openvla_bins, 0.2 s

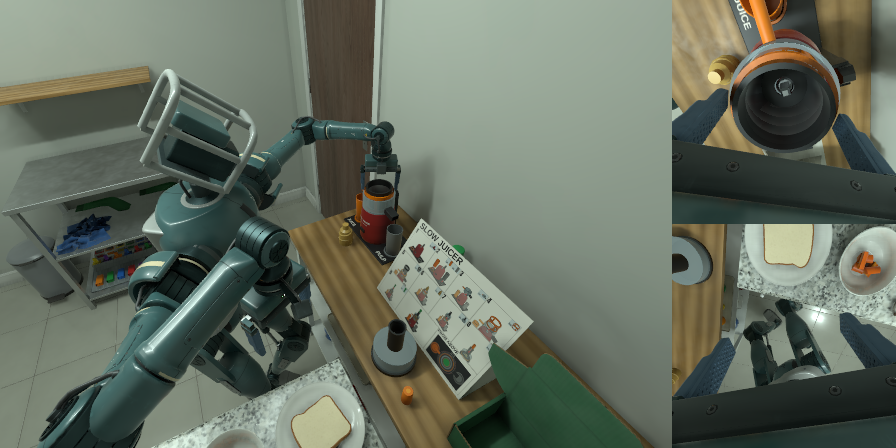R -97 185 613, 4 76 64, -61 53 -59, 110. L 160 -141 1222, 3 76 65, 100 1 -6, 110. Base. Camera 939, -4 -76 -65

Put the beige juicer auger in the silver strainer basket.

128 128 128 128 128 128 255 124 118 114 128 133 133 162 128 128 128
